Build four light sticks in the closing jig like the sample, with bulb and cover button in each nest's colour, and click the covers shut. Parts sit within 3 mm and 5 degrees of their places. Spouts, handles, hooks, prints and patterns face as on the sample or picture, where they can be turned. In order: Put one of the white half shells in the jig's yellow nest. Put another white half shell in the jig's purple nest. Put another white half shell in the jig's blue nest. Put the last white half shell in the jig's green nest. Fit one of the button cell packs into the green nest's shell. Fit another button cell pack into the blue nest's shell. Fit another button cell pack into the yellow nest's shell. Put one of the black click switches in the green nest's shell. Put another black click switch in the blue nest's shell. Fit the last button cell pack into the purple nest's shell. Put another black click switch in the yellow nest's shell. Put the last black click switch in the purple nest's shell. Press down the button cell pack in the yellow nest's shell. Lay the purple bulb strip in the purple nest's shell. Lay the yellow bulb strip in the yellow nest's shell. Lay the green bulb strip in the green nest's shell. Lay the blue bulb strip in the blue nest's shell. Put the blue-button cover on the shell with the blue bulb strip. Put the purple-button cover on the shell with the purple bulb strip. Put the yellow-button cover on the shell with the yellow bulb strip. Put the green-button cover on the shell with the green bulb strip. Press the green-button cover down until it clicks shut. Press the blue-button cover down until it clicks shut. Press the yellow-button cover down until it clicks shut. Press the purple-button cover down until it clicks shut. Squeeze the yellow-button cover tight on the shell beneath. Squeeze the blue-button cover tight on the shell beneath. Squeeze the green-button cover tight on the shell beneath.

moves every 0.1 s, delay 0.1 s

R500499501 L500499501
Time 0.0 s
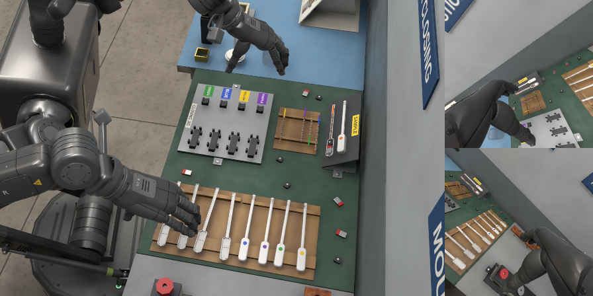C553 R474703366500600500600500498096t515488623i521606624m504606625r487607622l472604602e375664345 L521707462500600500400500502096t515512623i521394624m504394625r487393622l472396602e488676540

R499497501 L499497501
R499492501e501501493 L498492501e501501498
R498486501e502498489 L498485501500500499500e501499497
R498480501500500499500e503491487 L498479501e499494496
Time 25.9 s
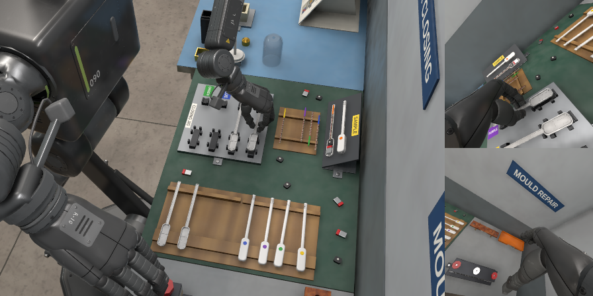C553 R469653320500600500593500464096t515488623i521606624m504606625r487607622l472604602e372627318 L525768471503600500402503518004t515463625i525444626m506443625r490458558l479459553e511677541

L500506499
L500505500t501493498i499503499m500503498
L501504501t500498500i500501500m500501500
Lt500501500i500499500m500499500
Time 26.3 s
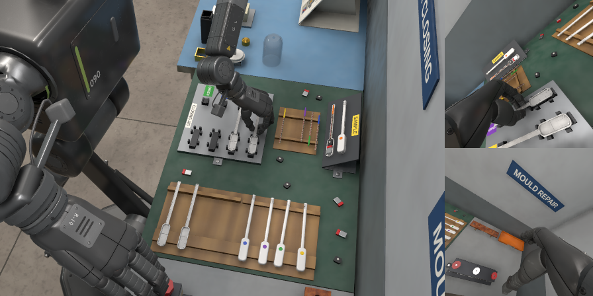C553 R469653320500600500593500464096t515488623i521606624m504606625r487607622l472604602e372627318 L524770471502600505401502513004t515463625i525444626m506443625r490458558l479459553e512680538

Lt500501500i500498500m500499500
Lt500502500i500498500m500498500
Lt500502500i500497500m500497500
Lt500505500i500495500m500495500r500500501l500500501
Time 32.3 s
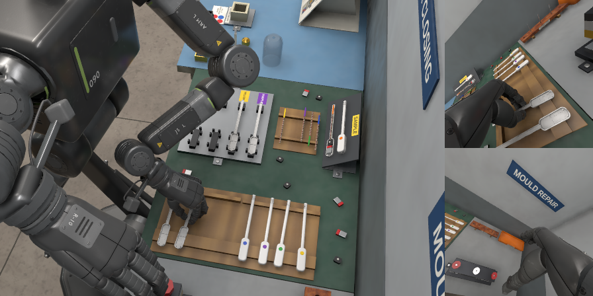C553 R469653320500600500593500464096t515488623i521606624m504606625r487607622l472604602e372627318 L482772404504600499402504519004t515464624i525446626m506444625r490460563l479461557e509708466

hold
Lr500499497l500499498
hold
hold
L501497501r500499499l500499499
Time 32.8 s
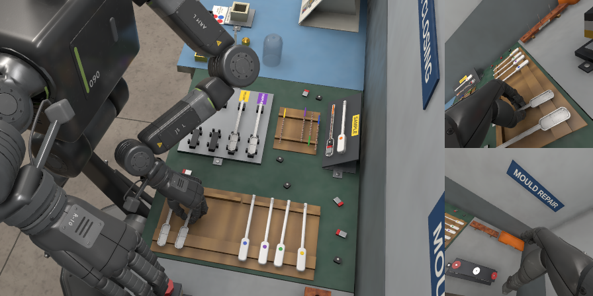C553 R469653320500600500593500464096t515488623i521606624m504606625r487607622l472604602e372627318 L482772404504600499402504519004t515464624i524446626m506445625r490460559l479460554e509708466

L501491502
L502482504501500501500
L504478513501500504500
L508478527501500508500
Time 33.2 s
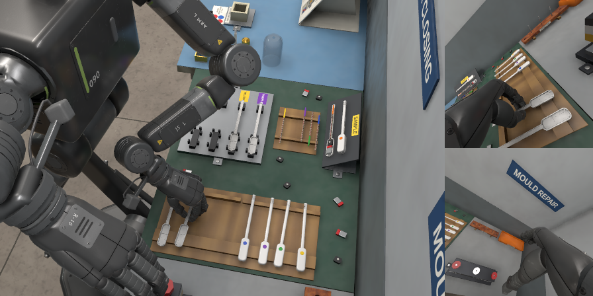C553 R469653320500600500593500464096t515488623i521606624m504606625r487607622l472604602e372627318 L482769405504600499402504519004t515464624i524446626m506445625r490459559l479459553e510707466

L513483543502500511500e525484544
L517490556502500513500e526479559
L518495563502500512500e521477570
L518498566502500510500e513475575
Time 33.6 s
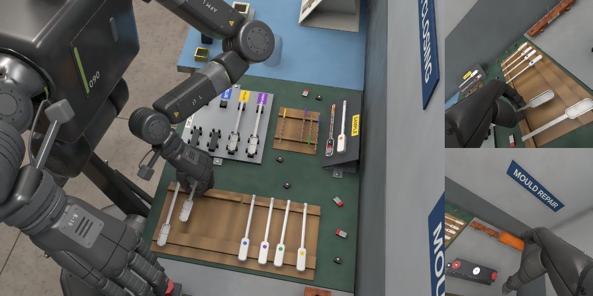C553 R469653320500600500593500464096t515488623i521606624m504606625r487607622l472604602e372627318 L486762420490600501402490519004t515464624i524446626m506445625r490459559l479459553e519702482

L516499565501500506500e506472574
L516500567e497470574
L515501564499500498500e489471571
L514503561499500494500
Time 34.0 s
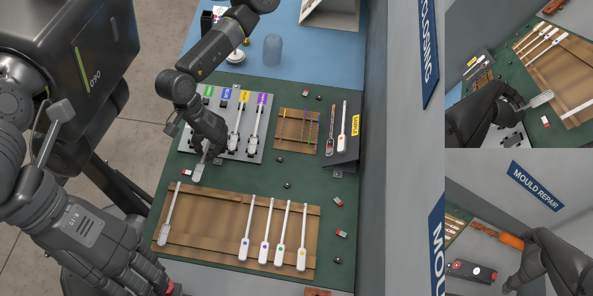C553 R469653320500600500593500464096t515488623i521606624m504606625r487607622l472604602e372627318 L492761446481598503404481519004t515464624i524446626m506445625r490459559l479459553e521691513

L512506556498500491500e469483563
L509509548498500489500e465490554
L507510538498500488500e467496541
L505509527498500489500e476499526
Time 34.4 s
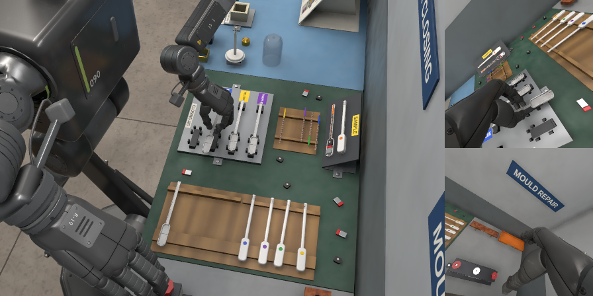C553 R469653320500600500593500464096t515488623i521606624m504606625r487607622l472604602e372627318 L497764468492600500402492519004t515464624i524446626m506445625r490459559l479459553e511683538

L504506516498500492500e485500515
L503503508499500495500
L502502503
hold
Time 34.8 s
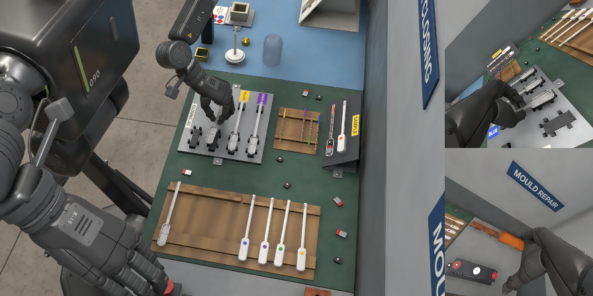C553 R469653320500600500593500464096t515488623i521606624m504606625r487607622l472604602e372627318 L499766476503600498402504520004t515464624i524446626m506445625r490459559l479459553e504683545

hold
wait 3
L501500499
hold
hold
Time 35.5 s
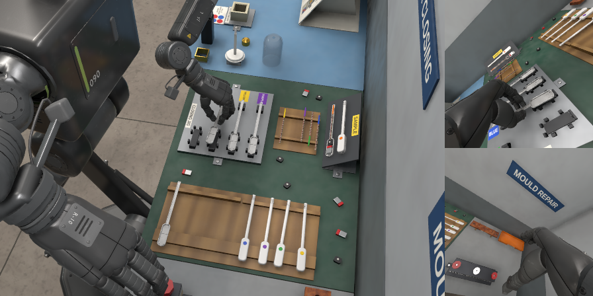C553 R469653320500600500593500464096t515488623i521606624m504606625r487607622l472604602e372627318 L499767476504600498402504519004t515464624i524446626m506445625r490459559l479459553e504683545

hold
L501502500500498500500i500504499r500499499
L501504500500496500500
L501506500500495499500
L502506500500495499500
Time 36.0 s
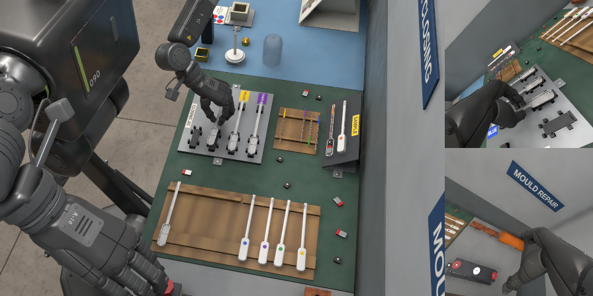C553 R469653320500600500593500464096t515488623i521606624m504606625r487607622l472604602e372627318 L499768476504600498402504517004t515464624i524446626m506445625r490458558l479459553e504684544

L502505500
L501504500t501494499i499503499m500503499
L501503501501499500500t500498500i500501500m500501500
L501502500t500501500i500499500m500499500
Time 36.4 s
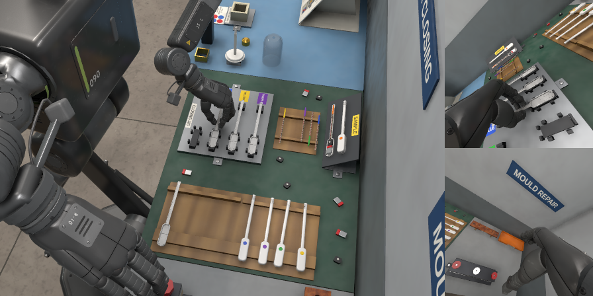C553 R469653320500600500593500464096t515488623i521606624m504606625r487607622l472604602e372627318 L499770476505600498401505513004t515464624i525446626m506445625r490458558l479459553e504687543

L501501500i500499500m500499500
Lt500502500i500498500m500498500
Lt500502500i500497500m500497500
Lt500504500i500496500m500496500
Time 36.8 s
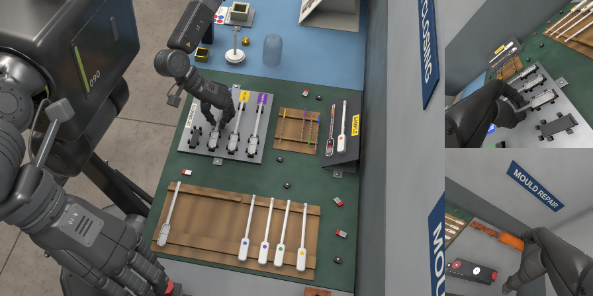C553 R469653320500600500593500464096t515488623i521606624m504606625r487607622l472604602e372627318 L499770476505600499401505512007t515466625i525445626m507443626r490458558l479459553e504687542

Lt500502500i499494500r500500502l500500502
Lt500500499
Lt500499500i499498500r500503504l501503503
L501498500i500500499r500503504l501502503
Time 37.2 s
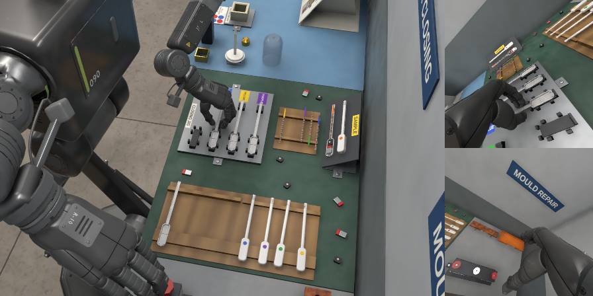C553 R469653320500600500593500464096t515488623i521606624m504606625r487607622l472604602e372627318 L499770476505600499401505512015t515469624i524439626m507439626r490458559l478459554e504687542

L501496500r500502504l500501504
L501491499500500503500
L501485496501501507500l500500502
L500482489502501515500m500499500r500499501
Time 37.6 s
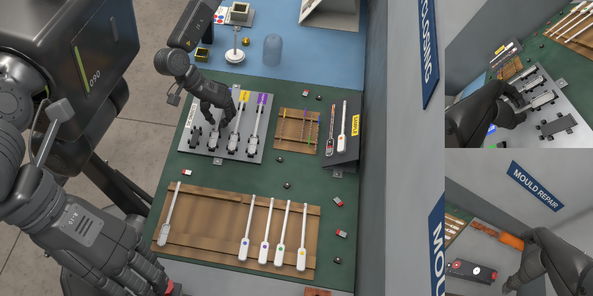C553 R469653320500600500593500464096t515488623i521606624m504606625r487607622l472604602e372627318 L499769476505600499401505512014t515468625i524439625m507439626r490461564l479461558e504686543

L497484479504502525500r500499501e519482491
L495486471504502532500r500499501e527482481
L488489458502503521500r500500501e530502464
L480493447501504503500e527531443
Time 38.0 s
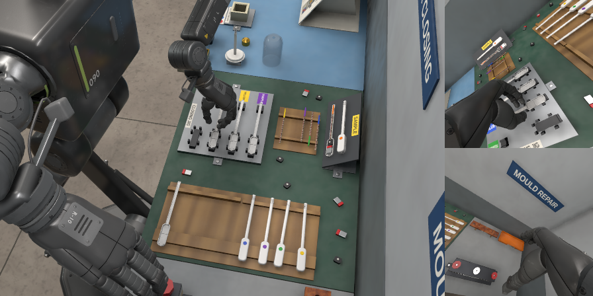C553 R469653320500600500593500464096t515488623i521606624m504606625r487607622l472604602e372627318 L497763469475597503404474514015t515468625i524439625m507438626r490460565l479461559e510680540

L472497440499504484500e517557420
L470499437496503472500e500570405
L472499445494501474500e487560415
L478498455496500484500e484540435
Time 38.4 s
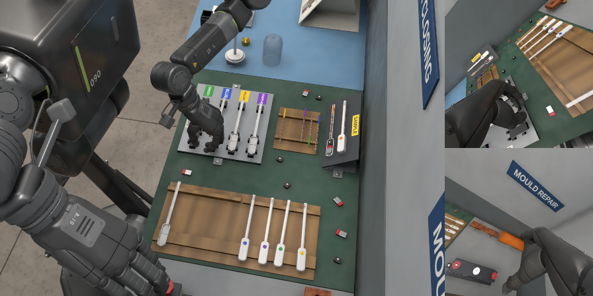C553 R469653320500600500593500464096t515488623i521606624m504606625r487607622l472604602e372627318 L489761450482598504403481518015t515468625i524439625m507438626r490460566l479461559e517698511

L484499463498500493500e488522449
L485501464499500496500e504496431
L483504458e506485418
L483504451e495490427
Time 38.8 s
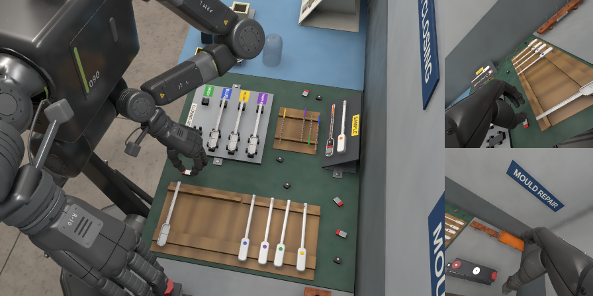C553 R469653320500600500593500464096t515488623i521606624m504606625r487607622l472604602e372627318 L480761430503600499402503519015t515468625i524439625m507438626r491460566l479461559e513708485

L482509453e482503450
L485510462e480509469
L489511473e481512483
L493509482e483514494
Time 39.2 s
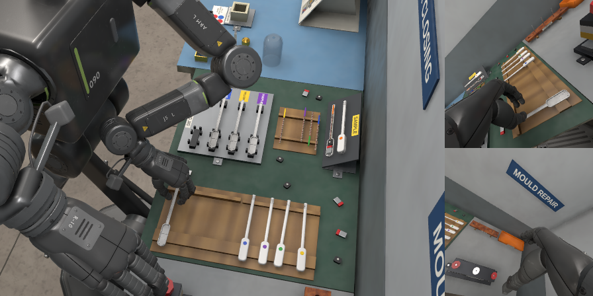C553 R469654319500600500593500464096t515488623i521606624m504606625r487607622l472604602e372627318 L474763413504600499402504519015t515468625i524439625m507438626r490460566l479461559e509707462

L497506491e487512501
L499503496e491508503
L500501499e496504502
Le498502501
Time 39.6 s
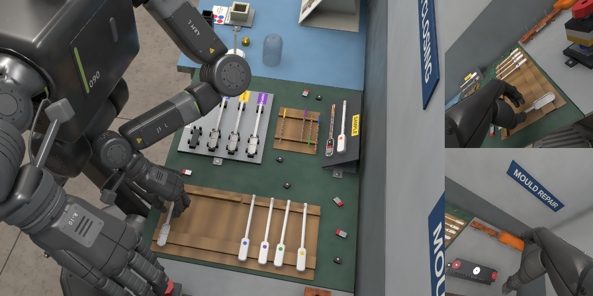C553 R469653320500600500593500464096t515488623i521606624m504606625r487607622l472604602e372627318 L471767406504600499402504519015t515468625i524439625m507438626r491460566l479461559e504712462

hold
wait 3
L501499501
hold
hold
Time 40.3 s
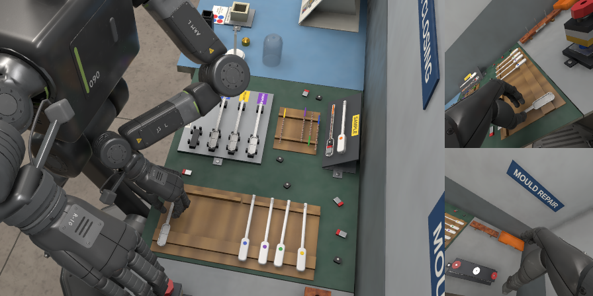C553 R469653320500600500593500464096t515488623i521606624m504606625r487607622l472604602e372627318 L470767406504600499402504519015t515468625i524439625m507438626r491460566l479461559e503712462

L501500501
L501503502
L500506502
L500508502500501500500
L500509501
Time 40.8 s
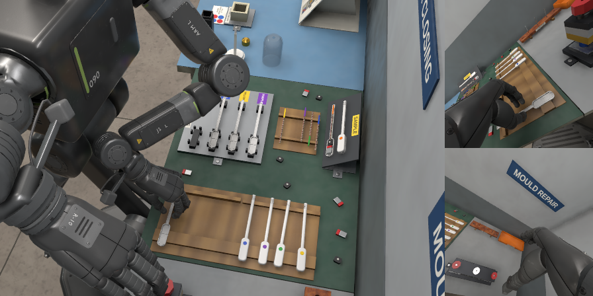C553 R469653320500600500593500464096t515488623i521606624m504606625r487607622l472604602e372627318 L470769406504600499402504519015t515468625i524439625m507438626r490460566l479461559e503712463

L501508501
L501506501
L501503501
hold
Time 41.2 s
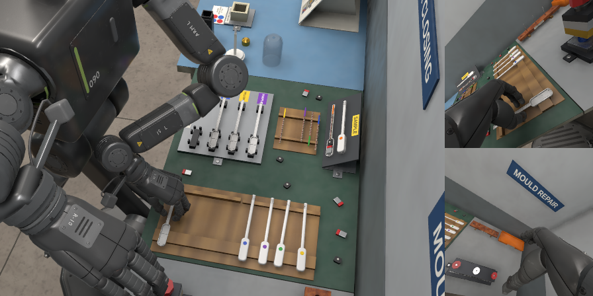C553 R469653320500600500593500464096t515488623i521606624m504606625r487607622l472604602e372627318 L470772406504600499402504520015t515468625i524439625m507438626r490460566l479461559e502713463

hold
Lt500496500i500502501m500504500
L501500500t500494500i500504501m500506500
Lt500494500i500505500m500506500
Lt500494499i500508499m500506499
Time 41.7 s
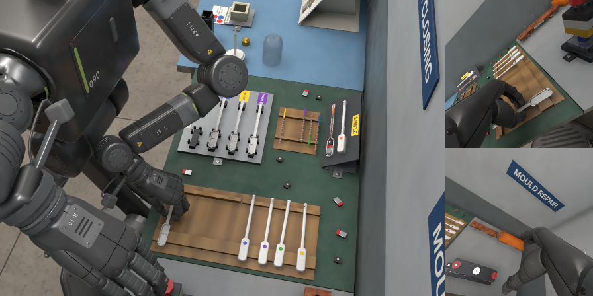C553 R469653320500600500593500464096t515488623i521606624m504606625r487607622l472604602e372627318 L470772406504600499402504520009t515465625i524440626m507441626r490460566l479461559e502713463

Lt500500499i500507499m500501499
Lt500496499i499502499m500502499
Lt501490497i499502498m499504498r500499498l500499499
Li499500499r500500497l501500497
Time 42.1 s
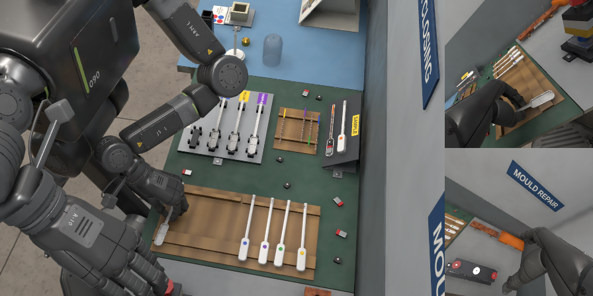C553 R469653320500600500593500464096t515488623i521606624m504606625r487607622l472604602e372627318 L470772406504600499402504520005t514465625i524446626m507443626r491460566l479461559e502713463

Li499502499
Lt501492498i499504499r500500497l501500497
Lt501493498r500500497
Ll500499498
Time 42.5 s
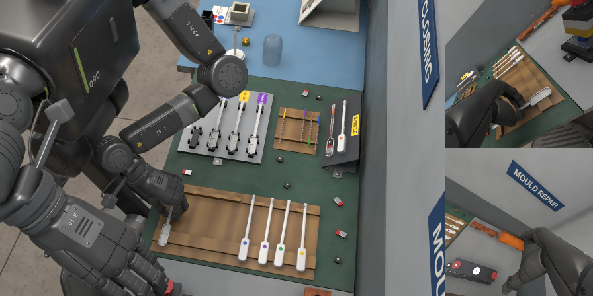C553 R469653320500600500593500464096t515488623i521606624m504606625r487607622l472604602e372627318 L470772406504600499402504520004t515462624i524443626m506444626r491460563l479461556e502713463

Lr499499498l500499498
hold
L500498501
L500496501r500499499l500499499
L501491502
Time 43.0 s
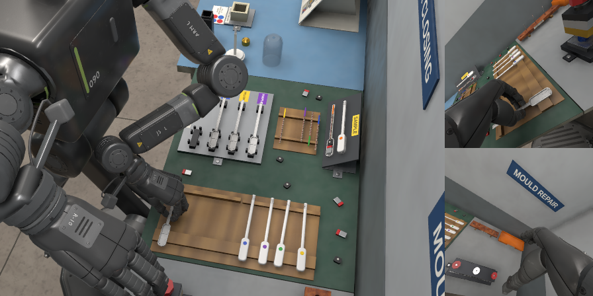C553 R469653320500600500593500464096t515488623i521606624m504606625r487607622l472604602e372627318 L470772406504600499402504520004t515463625i524444626m506444626r490459560l479460554e502713463

L502484504500500501500
L505479513501500504500e512492508
L508477526502500508500e521490522
L513482542502500511500e526488541
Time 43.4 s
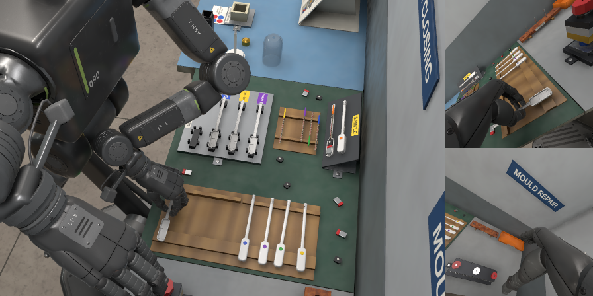C553 R469653320500600500593500464096t515488623i521606624m504606625r487607622l472604602e372627318 L470766408502600499402502520004t515463625i524444626m506444626r490459559l479459553e505712465

L516490556502500513500e528486559
L517496564502500512500e525481568
L516499566502500510500e520476572
L515500566501500506500e512473572
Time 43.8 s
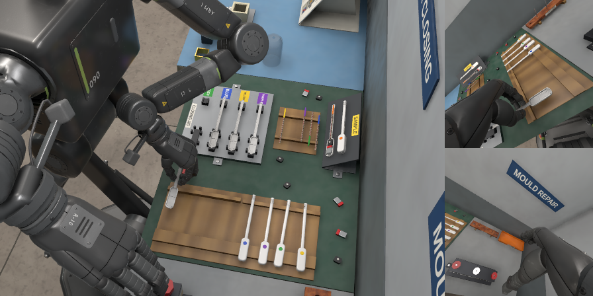C553 R469653320500600500593500464096t515488623i521606624m504606625r487607622l472604602e372627318 L476761429486599502403486520004t515463625i524444626m506444626r490459559l479459553e515706486

L515500566e505469572
L514501564499500498500
L513502562499499494500e480477576
L511506555498499491500e466485573
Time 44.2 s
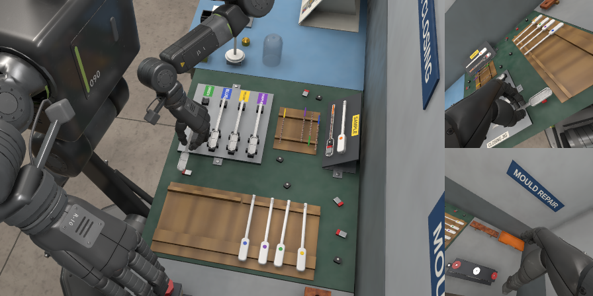C553 R469653320500600500593500464096t515488623i521606624m504606625r487607622l472604602e372627318 L481762455482598502404482520004t515463625i524444626m506444626r490459559l479459553e518694516

L509509548498500489500e461488563
L507510538498500488500e465491546
L505508527498500489500e472495531
L503506516498500492500e480498519
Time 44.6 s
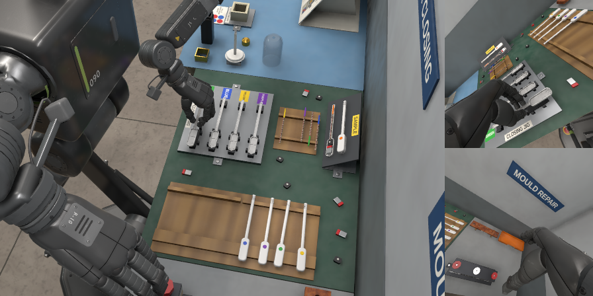C553 R469653320500600500593500464096t515488623i521606624m504606625r487607622l472604602e372628318 L485764473494600500402494520004t515463625i524444626m506444626r490459559l479459553e504689541

L503504509499500495500e487499512
hold
hold
hold
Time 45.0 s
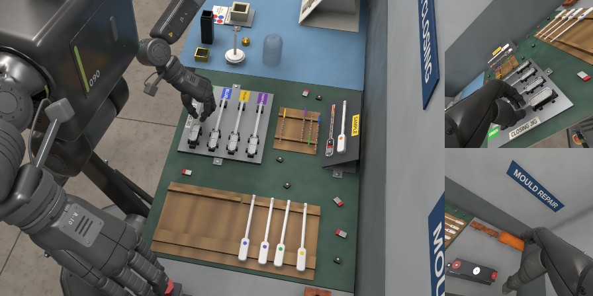C553 R469653320500600500593500464096t515488623i521606624m504606625r487607622l472604602e372627318 L486767479504600498402504520004t515463625i524444626m506444626r490459559l479459553e498688547

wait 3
L500500499
hold
hold
Lt500492498m500503499r500499499
